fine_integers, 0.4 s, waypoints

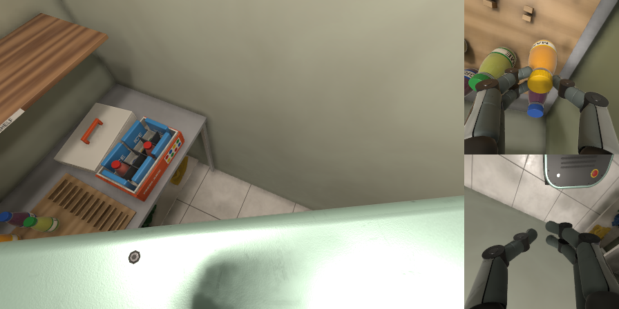R 183 -237 837, 15 0 -99, -1 100 0, 12, tips 0 -15 146, 12 14 147, -12 14 147. L 74 796 913, 11 17 -98, -95 30 -5, 26, tips 0 22 144, 12 -21 146, -12 -22 146. Base. Camera 112 -3 1668, 44 -4 -90, -10 -100 0
18285,-23653,83676,-83,29921,25,1165,0,-1505,14559,1152,1370,14674,-1151,1370,14674,7413,79642,91253,-17489,23730,1095,2587,0,2164,14434,1151,-2084,14607,-1151,-2183,14614,0,0,0

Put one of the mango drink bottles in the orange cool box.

18331,-23734,83641,-83,29930,41,1174,0,-1472,14578,1152,1412,14702,-1151,1412,14702,4450,75310,92921,-18807,25185,-2031,1097,0,-951,12832,1152,415,13507,-1152,416,13512,-24,-8,-7
